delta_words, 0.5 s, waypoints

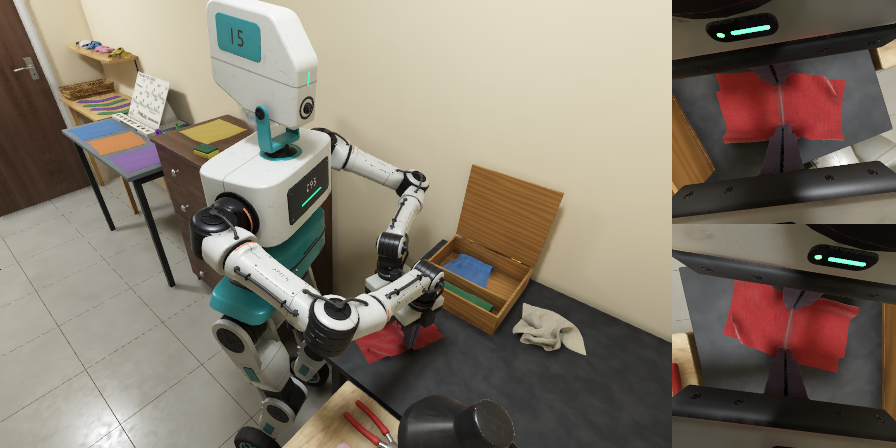R 196 854 657, -4 100 6, 84 0 54, 2. L 147 855 740, 4 100 -5, -84 0 -54, 2. Base. Camera 883, 0 58 82, 100 0 0

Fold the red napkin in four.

R right 1 up 50 near 3 cw 1 close 2 L right 2 up 51 cw 1 close 2 B500500500
